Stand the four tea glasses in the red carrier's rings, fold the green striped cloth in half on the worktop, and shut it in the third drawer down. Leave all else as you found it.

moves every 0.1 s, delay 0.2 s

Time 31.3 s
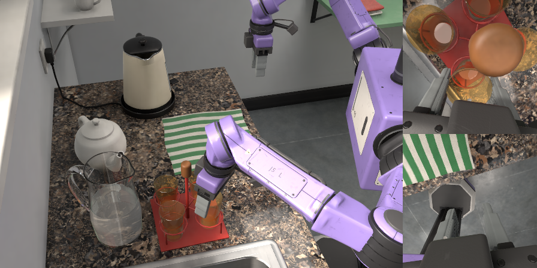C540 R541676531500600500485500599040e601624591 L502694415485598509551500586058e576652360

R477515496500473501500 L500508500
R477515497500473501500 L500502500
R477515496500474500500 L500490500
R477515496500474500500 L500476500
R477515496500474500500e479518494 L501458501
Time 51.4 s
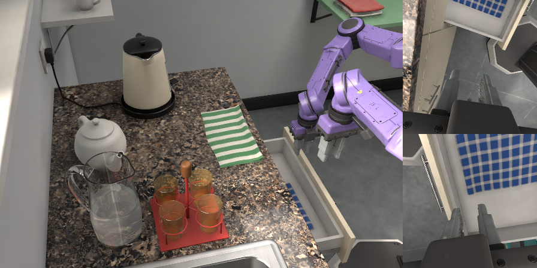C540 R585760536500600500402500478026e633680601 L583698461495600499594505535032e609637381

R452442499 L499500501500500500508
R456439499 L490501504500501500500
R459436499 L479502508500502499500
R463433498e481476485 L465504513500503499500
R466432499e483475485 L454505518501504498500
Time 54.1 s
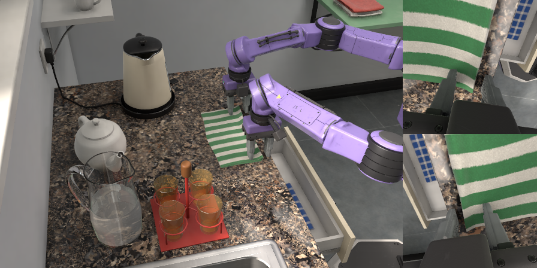C540 R528713530501600500402501478040e601664570 L540713478500600500598500522040e594655414

R500506500500500499460 L500505500500500500460
R500505499 L499505501
hold
hold
hold
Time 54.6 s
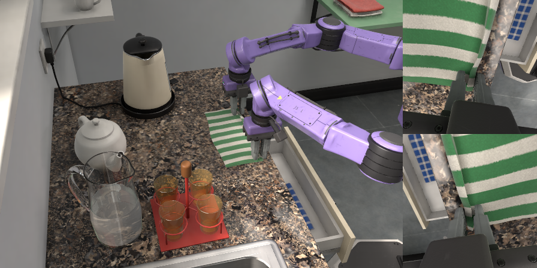C540 R528713530501600500402501478002e601664570 L540713478499600500598501522003e594655414

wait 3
R499494500499500501500 L499493501
R500482500499500502500 L499481501500500501500
R500464500499500503500 L500463501500500503500
R502449500499500504500e505478504 L502448500499500504500e507474500
R504440500499500505500e505476503 L504440500499500505500e508472501
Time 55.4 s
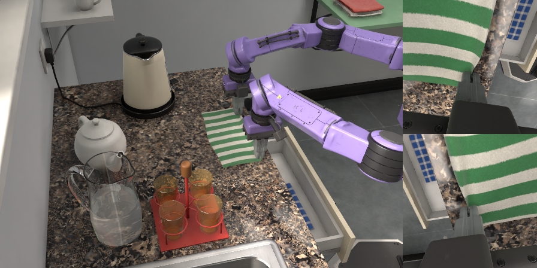C540 R528712530501600500402501478002e602663570 L540712478500600500598500522002e594654414

R505438501498500506500e507476504 L505438500499500505500e508472502
R509441503498500506500e510475509 L509441502499499505500
R517446505498500505500e515477515 L517445504499499504500
R532458507e521480524 L532457508
R545472510500500501500e526487532 L545472510500500500500
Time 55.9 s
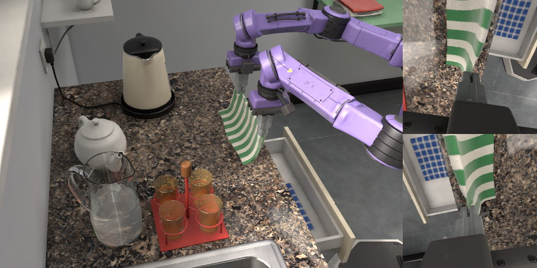C540 R529690530494600498403494478002e604654572 L541690478493600499597507522002e597643414

R554491512501500498500e531496538 L553491512
R555508514 L555508512500500497500
R550529512 L550527511
R541545510500500497500 L541544509
R528560506 L528559506e491519490
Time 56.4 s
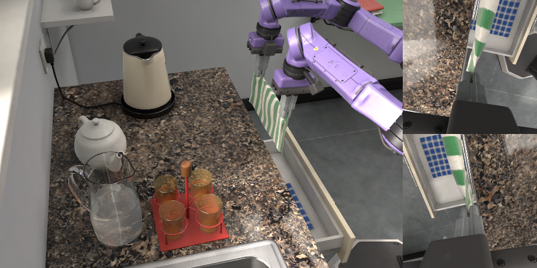C540 R545680534491600498403491478002e614650584 L557680482491600499597509522002e601634410

R515570503e511532517 L515569503e487528493
R506574501e506534511 L506574501e485534495
R502576500e503533508 L502576500e486536497
R501576500e502531505 L501576500e487538499
R501576500e502530503 L501576500e489537501
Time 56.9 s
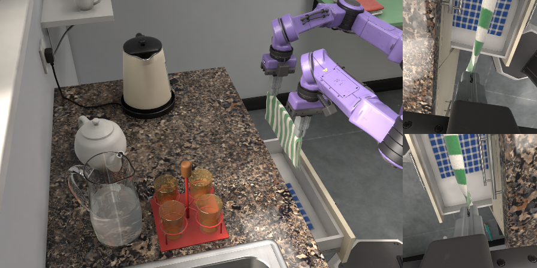C540 R556702537494600498403494478002e621659593 L568702484494600498597507523002e599640406

R500576500e500529501 L500576500e490539503
R499575499e499528498 L499576500e492540504
R497573499500500502500e498527497 L497573499e493540506
R496570499499500503500e497526495 L496569499500501502500e495538507
R495566499499500504500e498526495 L494565498500500504500e496535509
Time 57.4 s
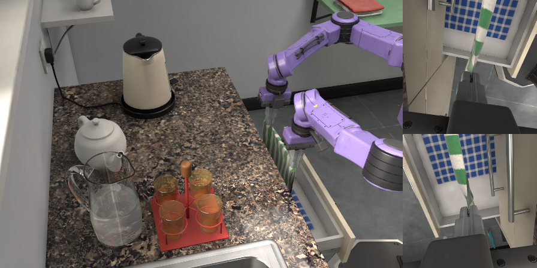C540 R556732537494600498403494478002e621671594 L568732484494600498597506523002e594656407

R493563499499500505500e498525494 L493563498499500506500e498534510
R492562498499500506500e497525492 L492562498499500506500e499534511
R491561497499500507500e497525491 L491562498499500506500e501534513
R490561497498500507500e496526489 L490561497499500506500e502534514
R490561497498500507500e496526488 L490561498499500507500e504535515
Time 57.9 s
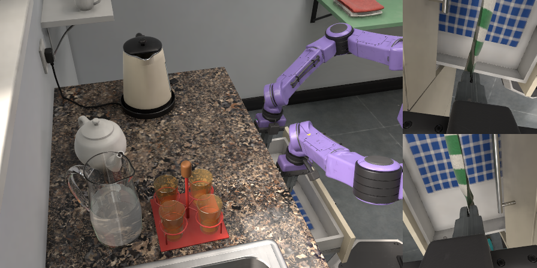C540 R554758536490599497403490478002e620681592 L566758484490599497597510522002e592670411

R494559499498500506500e497526488 L493559498499500506500e506534515
R499556500499500505500e499524489 L499556500499500505500e507533515
R511548503500500502500e503520494 L510548502500500502500
R522540506501500499500 L522540505501500499500
R531533507501500496500 L531533507502500496500
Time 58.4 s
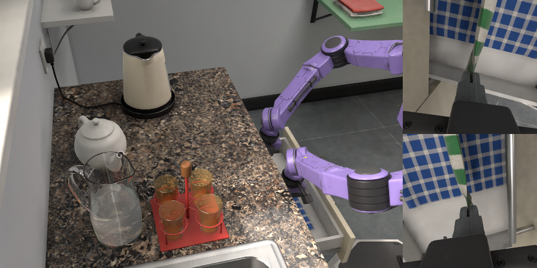C540 R551782535483598495404482479002e618691587 L563782483483598496596517522002e594684417

R535529508501500495500 L535529508502500495500
R536529508501500494500 L535528509502500494500
R535528508501500494500 L535528508501500494500e508520507
R533528508501500494500 L532527507501500494500e509521506
R530527507501500494500e508511500 L530527506501500495500
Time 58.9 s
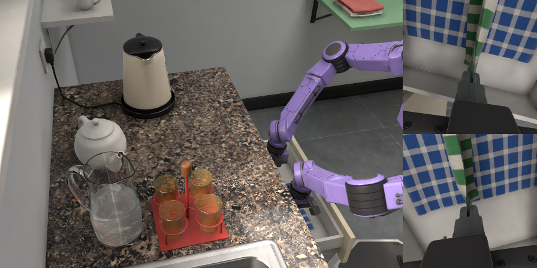C540 R562796538487599496403486478002e621696587 L574796486487599497597513522002e596692421

R527527506502500495500 L527527506501500495500
R526528506502500495500 L526527506501500495500
R525528506502500495500 L525528506501500496500
R525527506501500495500 L524527506502500496500
R522525505501500496500 L522525505502500496500
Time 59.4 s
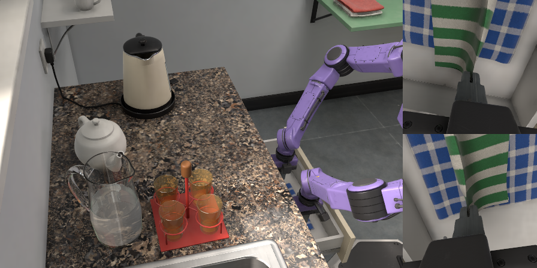C540 R574807540494600498403494478002e623700587 L585807488495600499597505523002e600700424

R518521504500500497530 L519521504501500496530
R513514503 L513514503
R507508502500500499500 L507508502
hold
R501499500 L501500500e501502497
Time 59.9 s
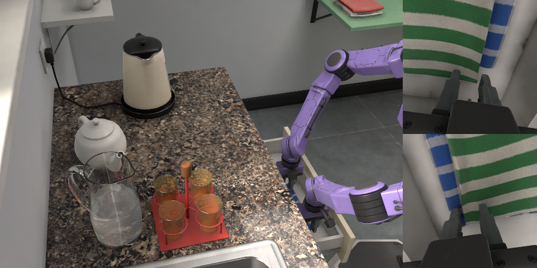C540 R582817542500600499402500478032e624703586 L594816490500600500597500523032e604706428

R500490500 L500491500e497497493
R500480500e505492510 L500480500
R500466500e507484516 L499466500
R500456499e508479519 L500455500
R500450500e508476519 L500450500
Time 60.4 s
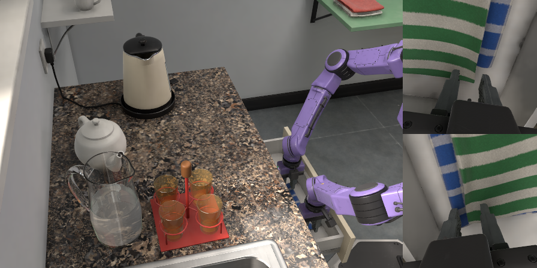C540 R583815543500600499402500478032e625702587 L594815490501600500597499523032e604706427

R500450500e508475518 L500450499
R500458500e507480514 L500458499
R500468500e506486510 L500468500
R500481500 L501481500
hold
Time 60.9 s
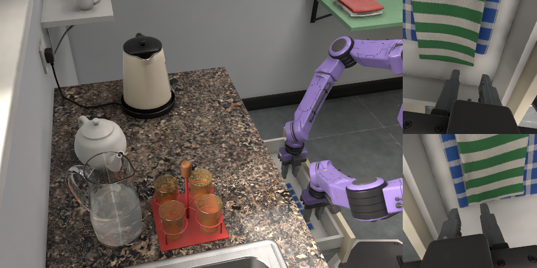C540 R583799543500600499402500478032e628693594 L594799490500600500597500523032e597695421

hold
hold
L500499500
hold
R502500499500500500468
R511499498
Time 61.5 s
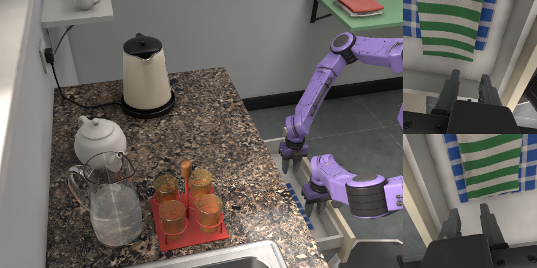C540 R583793543500600499402500478032e629691595 L594792490501600500597499523032e596692420

R523499497
R541500494500500501500
R556500493500500502500
R566500491e529497516 L500500500
R571500490500500503500
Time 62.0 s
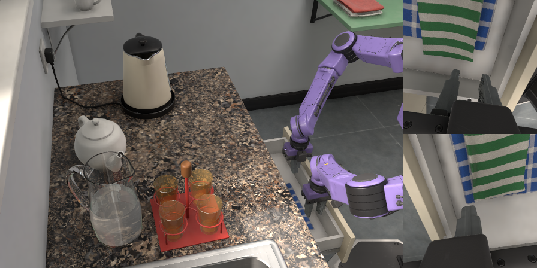C540 R588792542500600499402500478000e631691597 L594792490501600500597499523032e596691420

R572502490
R569507490500499502500
R557520491499499502500
R542535493
R525548496e496527488
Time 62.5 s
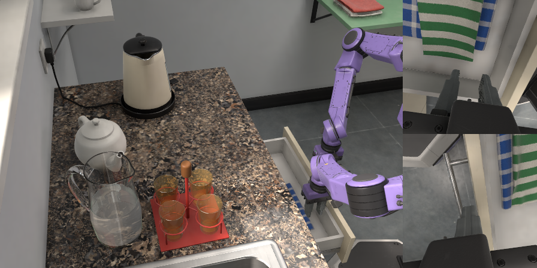C540 R612793538497600500402497478000e642690602 L594792490501600500597499523032e596691420

R512554498500500500500e491531483
R502550499e490529482
R494542498
R485527496500500501500
R477515494499500502500
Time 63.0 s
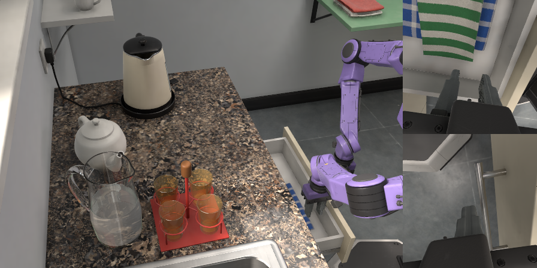C540 R626810536495600499403495477000e641699598 L594792490501600500597499523032e596691420

R470506493499500503500
R462503492499500505500
R452502489499500506500e486506489
R443501487498500508500
R436501485497500510500
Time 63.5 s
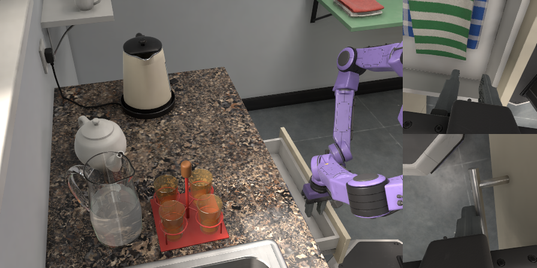C540 R618817534493600499403493478000e636704593 L595792490501600500597499523032e596691420

R434501485497500511500
R433500485497500512500e482507482
R433500485498500512500e484508481
R433499485498500512500
R434499485498500512500
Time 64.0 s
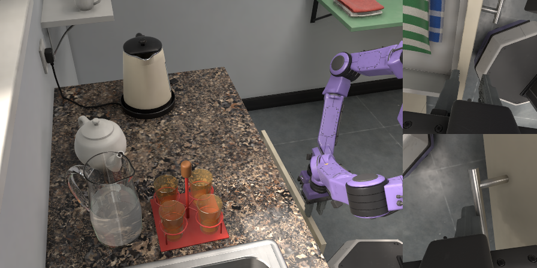C540 R595819529481598495404480478000e629706587 L594792490501600500597499523032e596692420

R434499485497500511500
R435499485497500511500
R436499485497500511500e484509472
R439499485498500511500e486510471
R448498487498500510500
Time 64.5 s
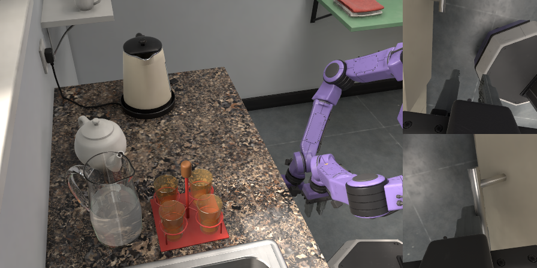C540 R569819523466594492409465479000e621709578 L594792490501600500597499523032e596691420

R459498490499500508500
R470498493
R478498495
R483499496
R484498496
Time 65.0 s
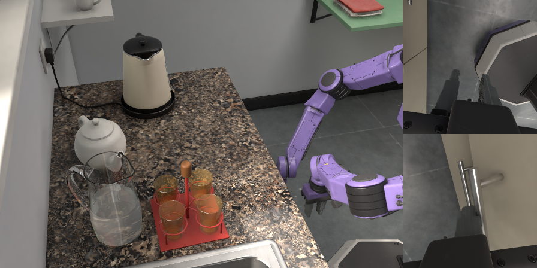C540 R549819519455589490413454480000e616712568 L594792490501600500597499523032e596691420

R485498497
R487498497
R492499498
hold
hold
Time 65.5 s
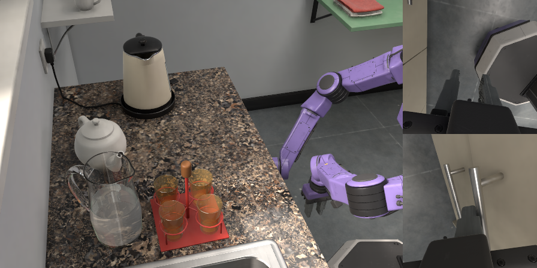C540 R542818517455589490414454480000e613712563 L594792490501600500597499523032e596691420

hold
hold
R509497502 L501497500500500500540
R519492504 L503494500500500500540
R532483508500500497500e513491535 L505489501500500500540
R542474510501500494540 L507486502500500500511
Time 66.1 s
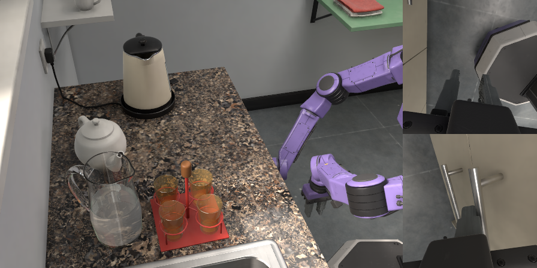C540 R542818517454589490414453480000e613712562 L594792490501600500597499523038e596691420

R549466512502500491540 L509484502
R552461512502500488540 L509483502
R551461511502500487540 L508483501
R547464510502500487500e512475532 L507485501
R538471508502500489500 L505488501
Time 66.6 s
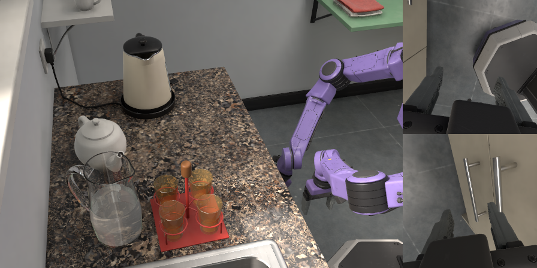C540 R557808521461592492410460480056e618705578 L597787491501600500597499523080e595688420

R527478506502500492500 L504492501
R516487503
R508494502501500497500 L501498500
L501499500
hold
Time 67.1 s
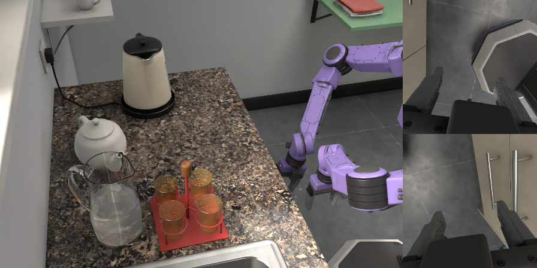C540 R571797524473596494406472479080e622698587 L599782491501600500597499523080e594684419

hold
hold
hold
hold
hold
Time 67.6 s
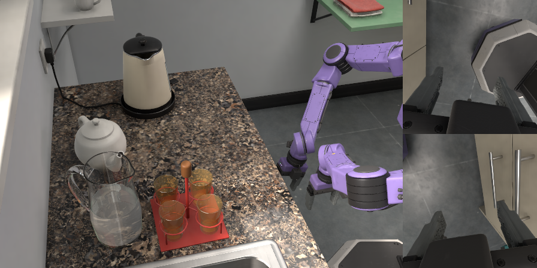C540 R572797524475597494406474479080e622697587 L599782491501600500597499523080e594684419

hold
hold
hold
hold
hold
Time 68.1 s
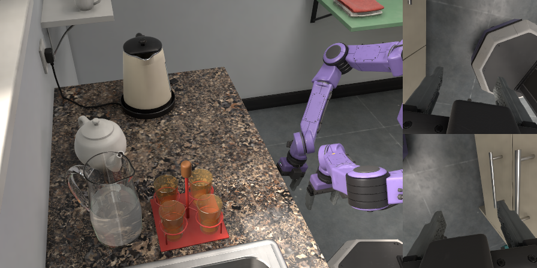C540 R572797524475597494406474479080e622697587 L599782491501600500597499523080e594684419

done
